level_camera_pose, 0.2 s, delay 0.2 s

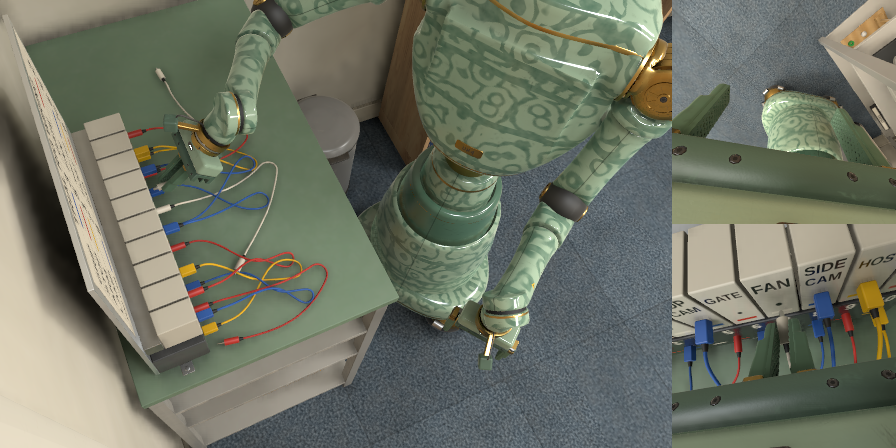R -245 1066 604, -65 70 -30, -42 0 91, 12. L 386 1251 358, 0 100 0, -87 0 50, 110. Base. Camera 2041, 7 89 44, 100 -8 0
R439767401435570470458500591012 L597813340500600500413500550110 B500500500

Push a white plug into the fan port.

R436767400435570470458500591000
